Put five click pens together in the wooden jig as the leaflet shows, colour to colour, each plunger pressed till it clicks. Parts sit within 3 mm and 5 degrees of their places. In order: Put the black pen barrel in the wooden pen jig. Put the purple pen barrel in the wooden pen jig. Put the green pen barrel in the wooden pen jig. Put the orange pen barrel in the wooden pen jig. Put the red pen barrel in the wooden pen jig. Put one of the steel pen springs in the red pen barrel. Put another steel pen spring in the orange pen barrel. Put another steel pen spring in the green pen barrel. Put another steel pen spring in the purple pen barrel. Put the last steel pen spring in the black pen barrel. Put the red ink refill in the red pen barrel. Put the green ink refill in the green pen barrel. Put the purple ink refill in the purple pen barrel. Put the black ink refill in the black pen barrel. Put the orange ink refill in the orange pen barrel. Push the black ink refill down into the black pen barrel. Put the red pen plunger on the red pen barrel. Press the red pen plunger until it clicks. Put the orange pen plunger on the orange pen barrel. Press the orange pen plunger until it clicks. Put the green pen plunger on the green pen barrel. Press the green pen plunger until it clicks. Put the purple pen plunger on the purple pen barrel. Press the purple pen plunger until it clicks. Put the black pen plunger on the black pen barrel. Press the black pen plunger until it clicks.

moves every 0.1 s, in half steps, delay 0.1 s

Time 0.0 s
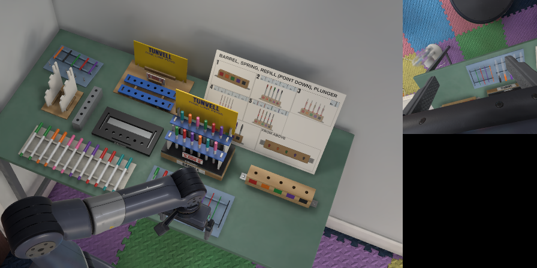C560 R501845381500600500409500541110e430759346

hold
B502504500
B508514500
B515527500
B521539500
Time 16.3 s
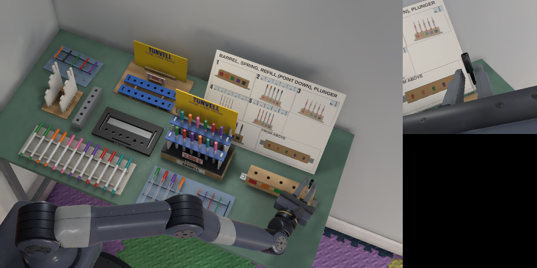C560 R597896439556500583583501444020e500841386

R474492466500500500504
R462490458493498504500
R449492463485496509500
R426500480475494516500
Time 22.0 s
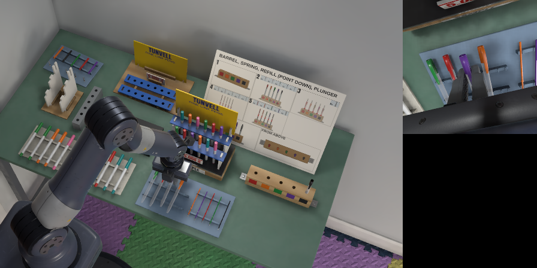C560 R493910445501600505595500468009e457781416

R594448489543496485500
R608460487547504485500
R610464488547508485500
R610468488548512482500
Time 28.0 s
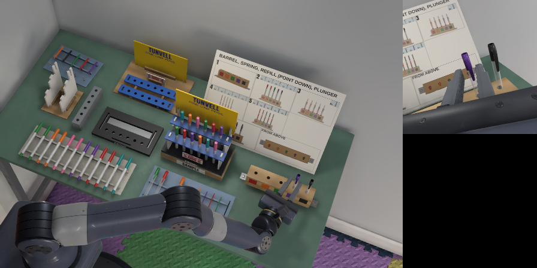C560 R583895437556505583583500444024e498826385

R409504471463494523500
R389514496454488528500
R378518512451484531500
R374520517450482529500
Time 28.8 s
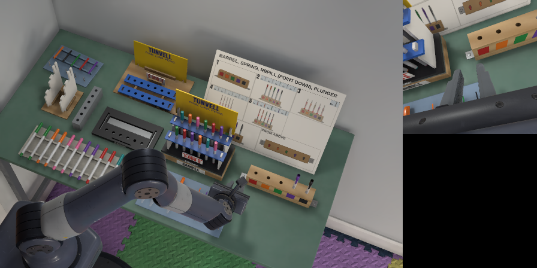C560 R536901438528571564592500460024e475788392

R404514512459486518500
R387516516454484517500
R383514516454486517500
R391512514457490515500
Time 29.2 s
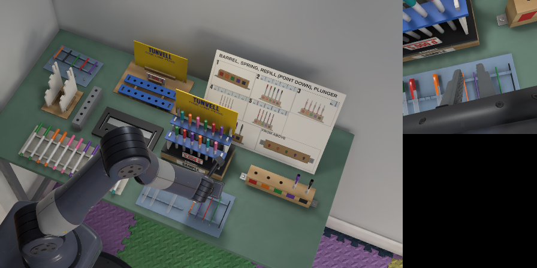C560 R513905440513591540595500469024e464780401

R392512515458492512500
R387510516458496512500
R387510516465506512500
R387510516469514510500
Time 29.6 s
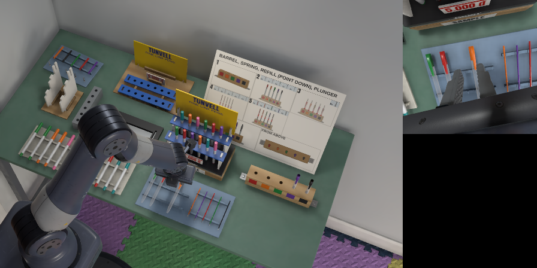C560 R489907444504599512596500471024e453776412

R410508514478516506500
R440506509487514506500
R467504504
hold
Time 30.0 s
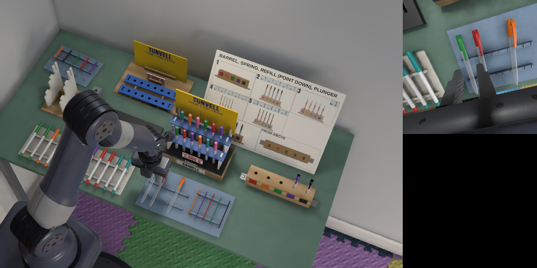C560 R475909446500600500593500462024e447776418

hold
hold
hold
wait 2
R502500499
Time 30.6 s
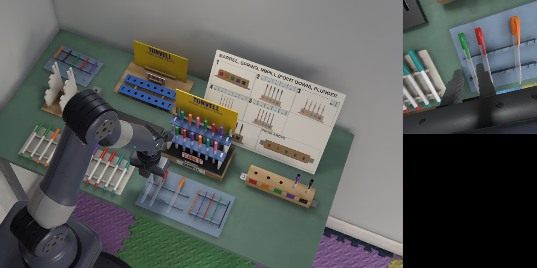C560 R475909446500600500593500462024e447776418

hold
hold
hold
R506514513500500500497
R510528524
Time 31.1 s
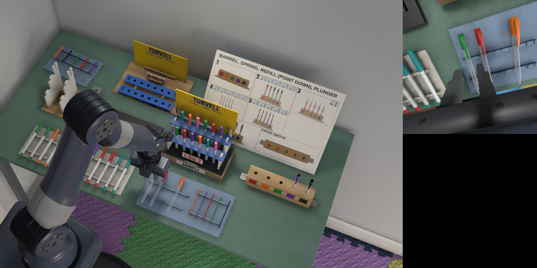C560 R475910447500600500593500462021e448777419

R511540526
R508542521
R505538511
R499530503
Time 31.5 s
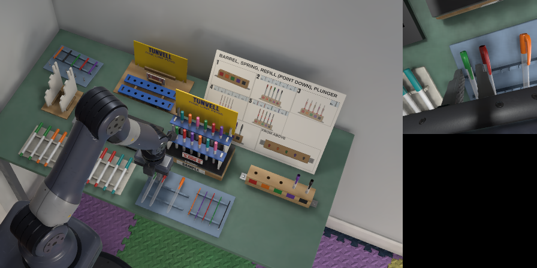C560 R477919452500600500593500462021e453784426

R499518498
R499508498
hold
R499500498500500500479
hold
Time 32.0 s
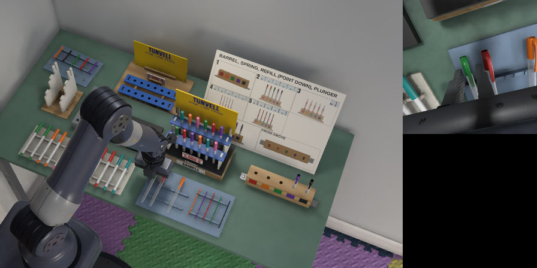C560 R477922452500600500593500462021e454786427

hold
hold
hold
hold
R502482499
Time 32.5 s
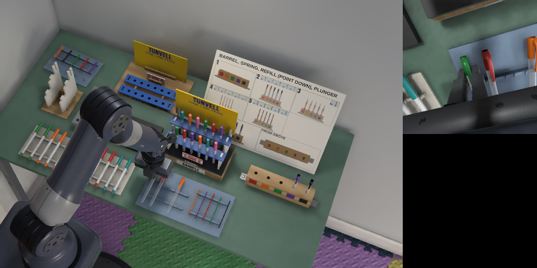C560 R477922452500600500593500462009e454786427

R503462498500498500500
R512442497503488498500
R529434494510478496500
R560438491524480492500
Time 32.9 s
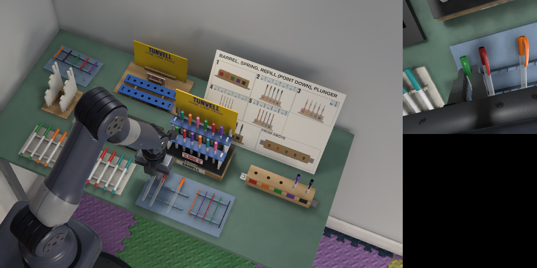C560 R479912451501600502595500468009e450779420

R590450489537490491500
R600462487540500489500
R596468488541506486500
R594472489541508486500
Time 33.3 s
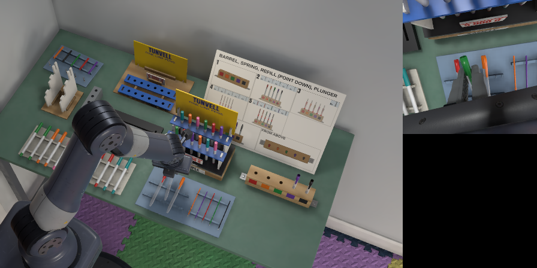C560 R498902449507596528596501473009e455776407

R594474489541510486500
R597474489543512485500
R597472489543512483500
R589474487539512483500
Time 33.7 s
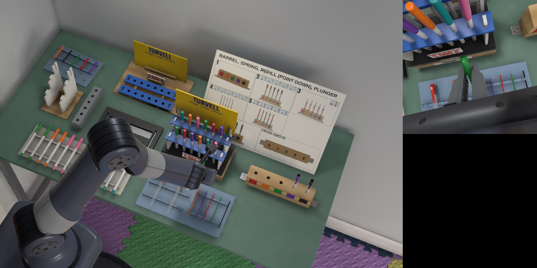C560 R519897447520581555594501465009e465780398

R578476489534512486500
R590472489539514483500
R605468487546514479500
R614466483548516475500
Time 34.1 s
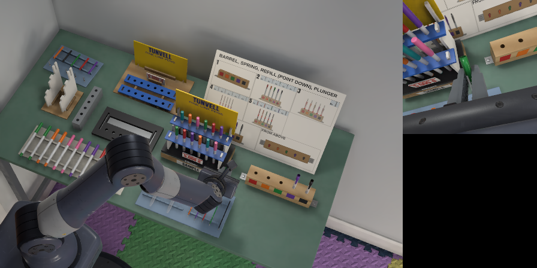C560 R538891444535559573590501457009e475787392

R615464480549516472500
R613464482548516470500
R608466485546516472500
R586476498539510476500
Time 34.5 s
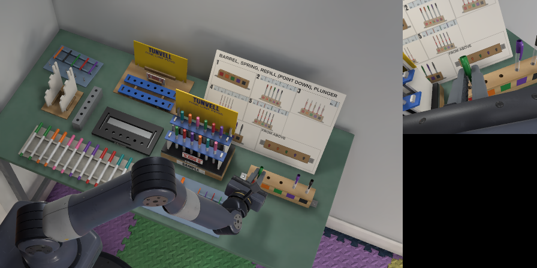C560 R566883440553518583584500446009e487803387

R562488513531504481500
R540498527519502488500
R526506534
R516506530502500499500
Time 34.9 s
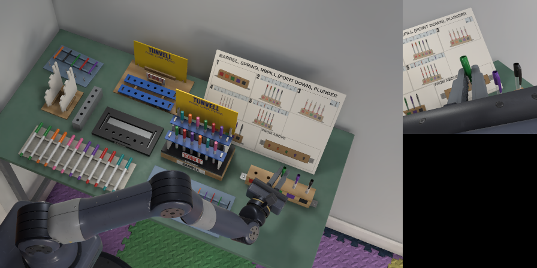C560 R577881443556501583583500444009e493815390

R511506521
R505502511
hold
hold
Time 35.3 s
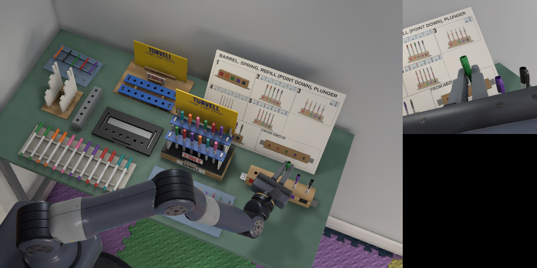C560 R579883447556500583583500444009e494817392

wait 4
R497498499
hold
hold
hold
R498500501
R497504502
R497508502
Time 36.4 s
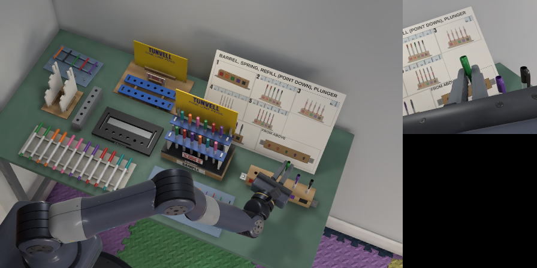C560 R579884448556501583583500444009e494817392

R497510499
R497508499
R496508500
R495508503
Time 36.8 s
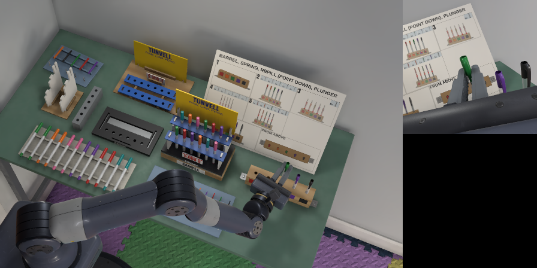C560 R579886448556500583583500444009e495819392

R495510503
R495510503502500499500
R497512502
R497512502
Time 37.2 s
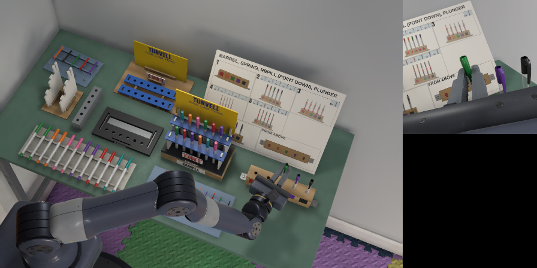C560 R578888448556500583583499444009e495821392

R499510503
R501508502
R502506499
hold
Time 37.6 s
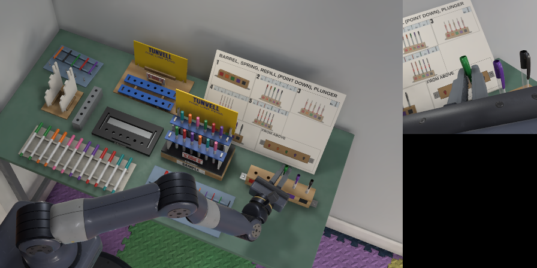C560 R579890447556500583583500444009e496823392

hold
hold
R498510501
R498520501
R498522501
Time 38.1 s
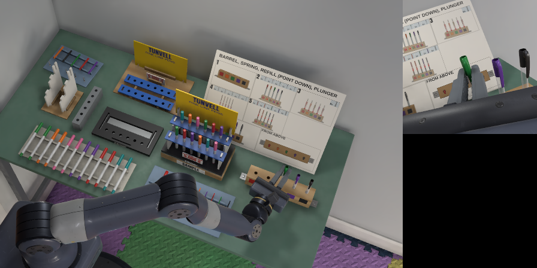C560 R579892447556500583583500444009e496825392

R498516501
R498508501
R498502501500500500511
hold
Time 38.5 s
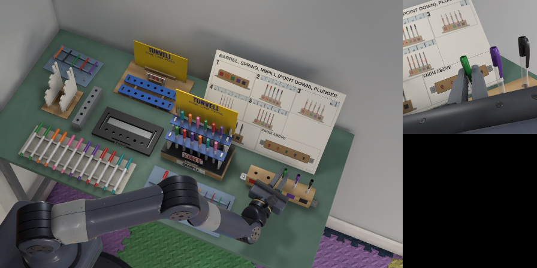C560 R579895447556500583583500444009e497827392

hold
hold
R498498497
R488494484
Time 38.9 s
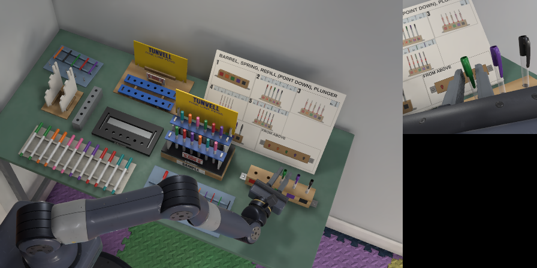C560 R579895447556500583583500444020e497827392

R478492469498500501504
R471492461486498508500
R467498462473498517500
R464502473464498525500
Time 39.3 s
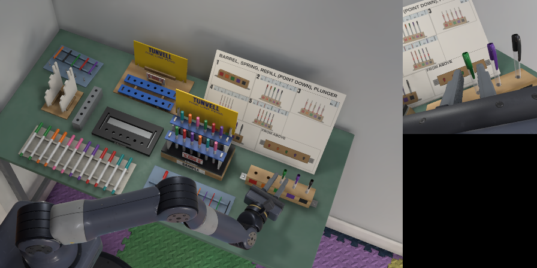C560 R573894440555512583583500444024e494817388

R459508483457496529500
R440510490454494528500
R423510494454492528500
R420508496459492525500
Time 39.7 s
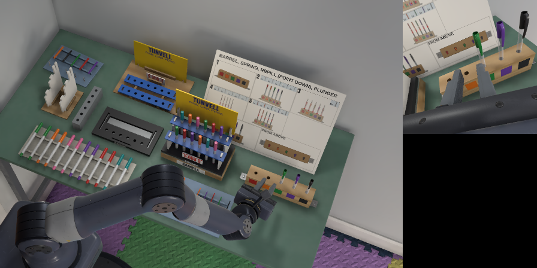C560 R561897437546549574585500448024e485800389

R421506495463492520500
R412510498463490520500
R397514500458490524500
R386518502455490526500
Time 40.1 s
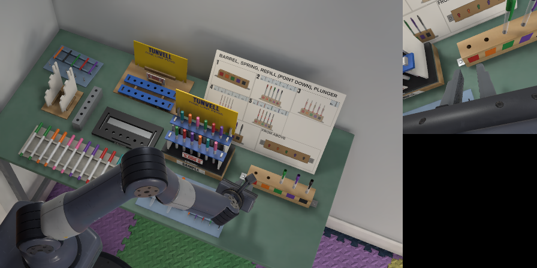C560 R541899437531575559588500453024e474787393

R383520502454490524500
R383522502454490521500
R383526504454490521500
R383528504454490521500
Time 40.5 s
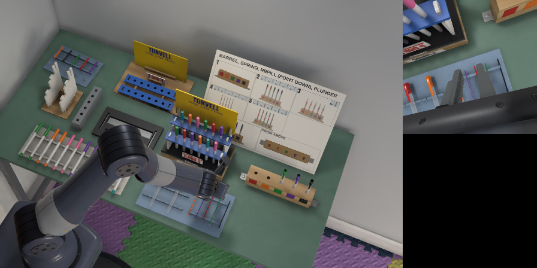C560 R517904437514594532592499460024e464780401

R387528504456490520500
R414520502465492515500
R443512500476496510500
R471506499
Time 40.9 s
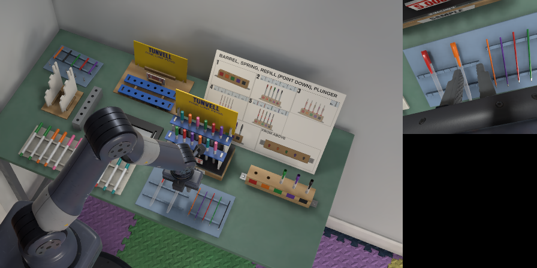C560 R498909438503600507594499465024e458779410

R488502500497498502500
R497500499
hold
hold
hold
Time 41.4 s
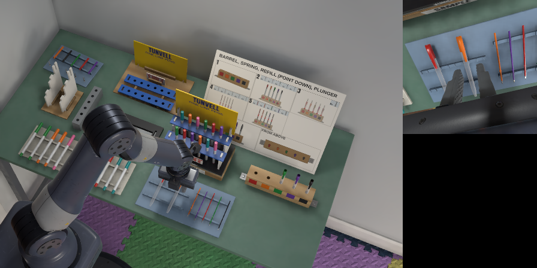C560 R497909438502600505594500466024e458779411

R501514513500504500497
R501528528500506500500
R502540529500506500500
R503542524500504500500
R501538513
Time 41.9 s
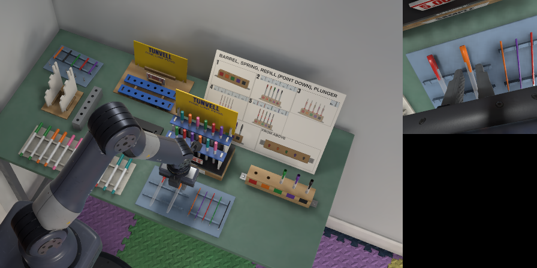C560 R497916443502600505593500462021e462785417

R500530504
R499518498
R499508498
hold
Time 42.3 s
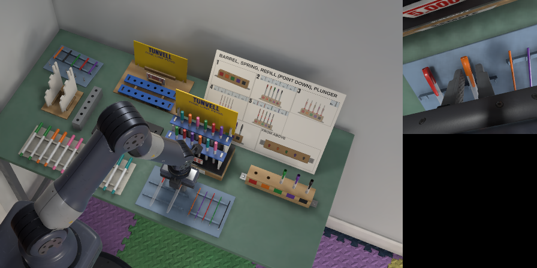C560 R497921444502600505592500462021e464788419

R499500498500500500479
hold
hold
R500500500
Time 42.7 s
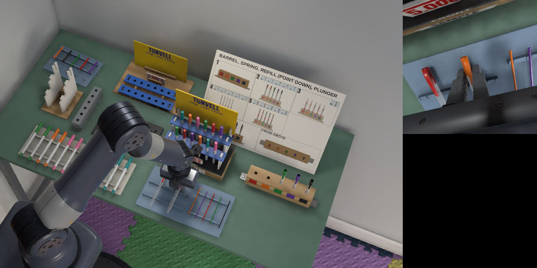C560 R497921444502600505592500462009e464788419

hold
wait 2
R500480500
R504460500503500498500
R524442497513502494500
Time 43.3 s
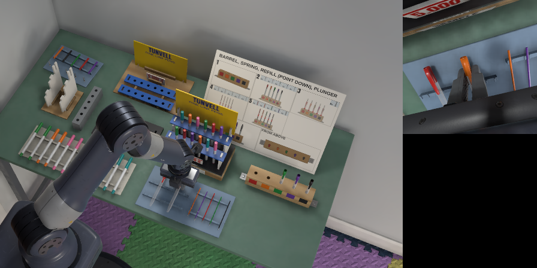C560 R498917444503600505592500462009e462785417

R546432495525504491500
R571424493538504486500
R588418495546504479500
R596426495547506478500
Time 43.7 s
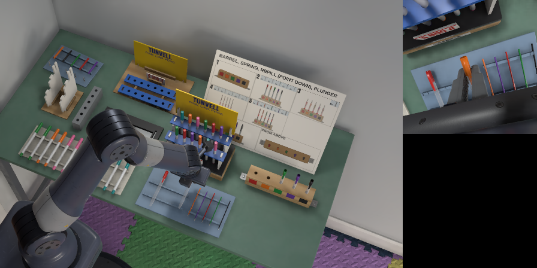C560 R512901443513594531591500459009e460778404

R601434496549506477500
R609444498549508477500
R616452497550510474500
R604466497544508475500
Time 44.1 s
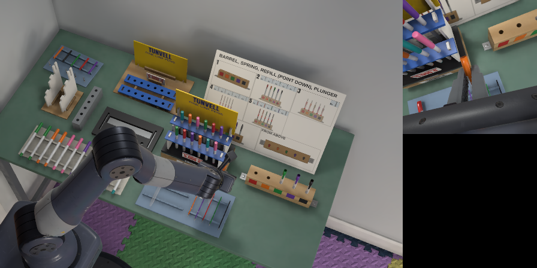C560 R536889443531574560589501454009e466780394

R585476501537508480500
R586480506540508477500
R590478505547508473500
R579480505551508468500
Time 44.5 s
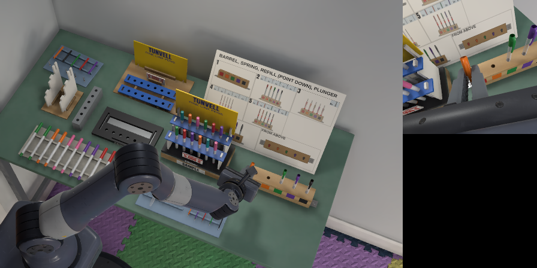C560 R555884443545546577586501449009e478790391

R556482507553508467500
R534484509551508468500
R519488512547506469500
R515496521531502478500
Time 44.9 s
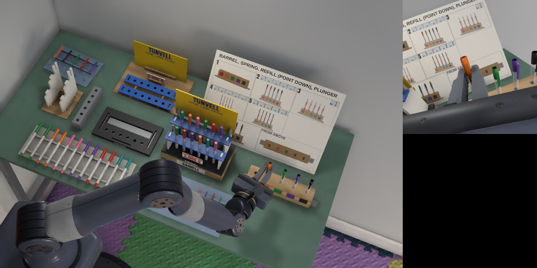C560 R565881445556501583583500444009e489806390

R517506532517500489500
R516508533508500495500
R510506527
R504502514
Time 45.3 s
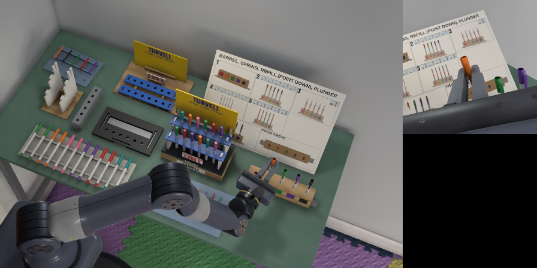C560 R569882450556494583583500444009e492814394

hold
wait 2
R497500499
R497502499
R497506499
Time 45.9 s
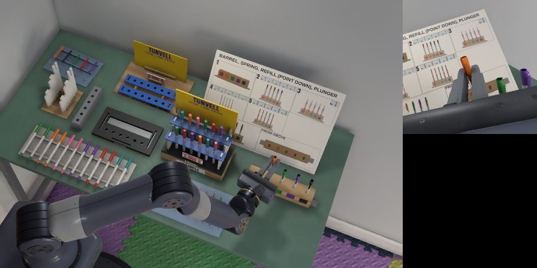C560 R569882451556495583583500444009e492814395

R497508499
R497510499
R496508500
R495508503
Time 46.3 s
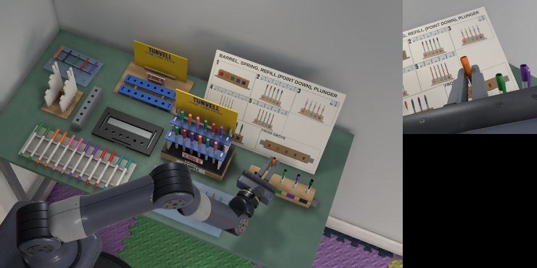C560 R569884451556495583583500444009e493816395

R495508503
R496510500
R497512499
R497512499499500503500
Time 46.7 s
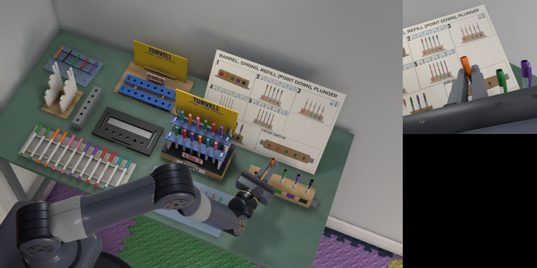C560 R568886451556494583583499444009e494818395

R497510499
R499510498
R501510497
hold
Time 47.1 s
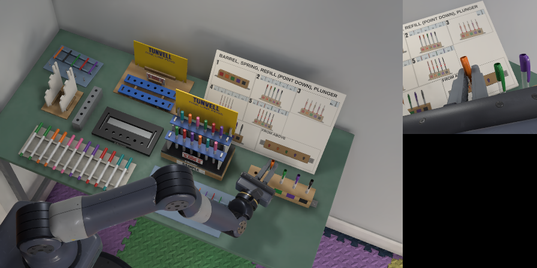C560 R569889451556495583583500444009e494819395

hold
R498500501
R498510501
R499520498
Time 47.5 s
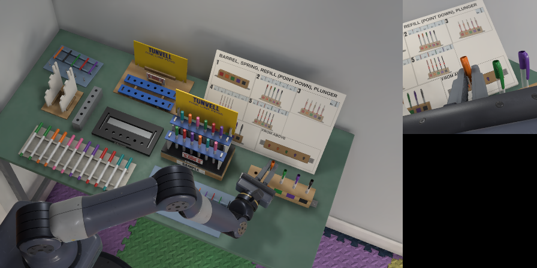C560 R569890451556495583583500444009e495820395

R499520498
R499514498
R497508499
R497502499500500500511
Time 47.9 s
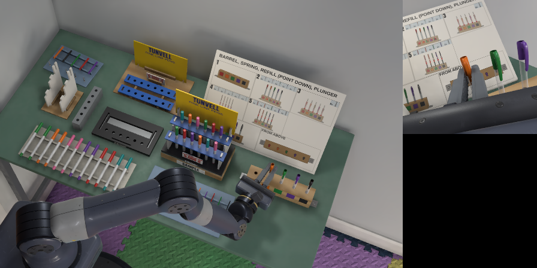C560 R569894451556495583583500444009e496824395

hold
hold
hold
R496498498
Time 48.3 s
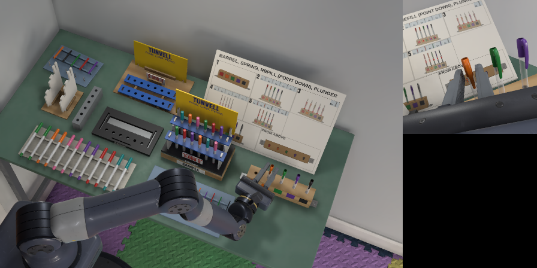C560 R569894451556495583583500444020e496823395

R488496484
R478492469498500501504
R471494461488500507500
R468500463473498517500
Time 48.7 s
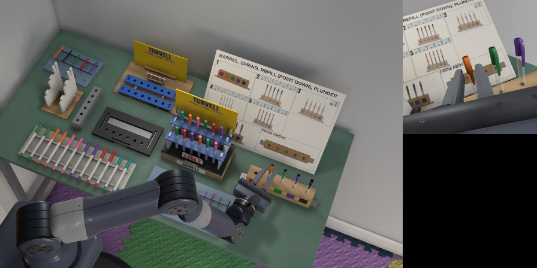C560 R566894446556497583583500444024e494819392

R471502473464498525500
R472508482457498529500
R460510489453494531500
R446510493452490530500
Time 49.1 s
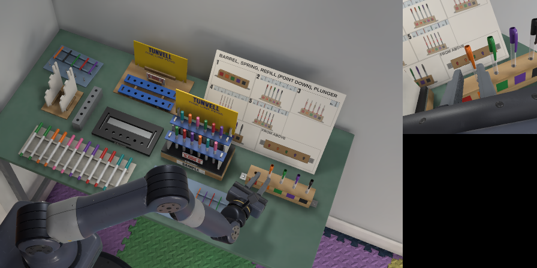C560 R559895441552531580584500445024e486802390

R434510496453488527500
R427510496456488525500
R419512498460488523500
R413512500462488521500
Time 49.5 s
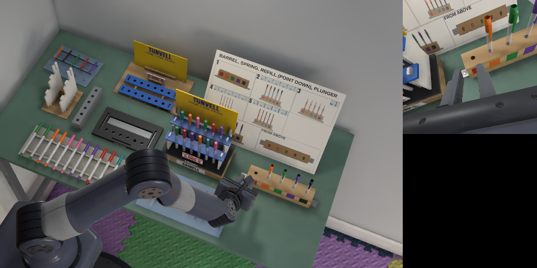C560 R545898440536564567588500452024e476789393

R398514502459488521500
R384518503454490521500
R384520506456492520500
R385522508459494518500
